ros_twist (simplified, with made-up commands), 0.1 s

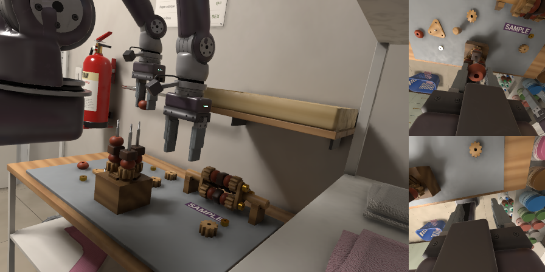R 332 -231 253, 0 0 -100, 0 -100 0, 64. L 436 29 317, 0 0 -100, 0 -100 0, 41. Base. Camera -109 -621 405, 78 59 -19, 62 -77 14

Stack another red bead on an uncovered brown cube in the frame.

right_twist: {linear: {x: 0.000, y: 0.000, z: 0.000}, angular: {x: 0.00, y: 0.00, z: 0.00}}
right_gripper: {position: 0.064}
left_twist: {linear: {x: -0.039, y: 0.000, z: -0.019}, angular: {x: 0.00, y: 0.00, z: 0.00}}
left_gripper: {position: 0.037}
cmd_vel: {linear: {x: 0.000, y: 0.000}, angular: {z: 0.00}}
